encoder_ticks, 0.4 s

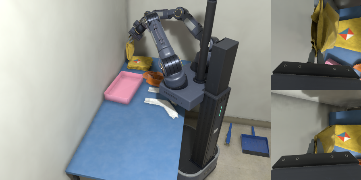R joints -1 66 6 40 3 45 47, 777 -95 268, 47 44 -76, -61 -46 -64, 7. L joints -30 65 -6 59 -58 54 2, 693 18 266, 56 31 -76, -62 -46 -64, 7. Torso joints 592. Base. Camera -765 1192 1159, 61 -51 -60, -66 -75 -3
2040,2800,2117,2505,2085,2559,2578,7,1707,2792,1975,2719,1386,2660,2069,7,592,0,0,2048

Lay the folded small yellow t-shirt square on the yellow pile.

2034,2894,2128,2380,2092,2571,2566,6,1731,2834,1950,2685,1362,2621,2080,6,592,0,0,2048
